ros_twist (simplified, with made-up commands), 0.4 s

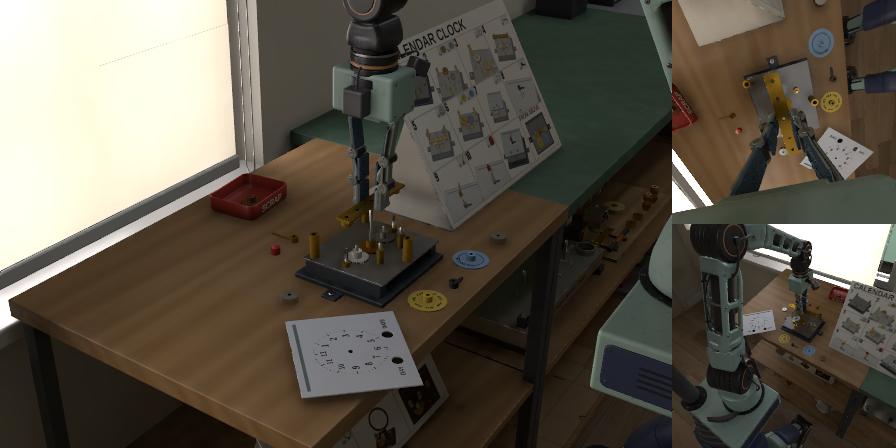R 477 43 123, 1 0 -100, -100 0 -1, 21. Base. Camera -144 1004 671, 51 -72 -46, -82 -58 0

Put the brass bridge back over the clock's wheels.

twist: {linear: {x: -0.001, y: -0.003, z: -0.011}, angular: {x: 0.01, y: 0.00, z: 0.00}}
gripper: {position: 0.000}
cmd_vel: {linear: {x: 0.000, y: 0.000}, angular: {z: 0.000}}
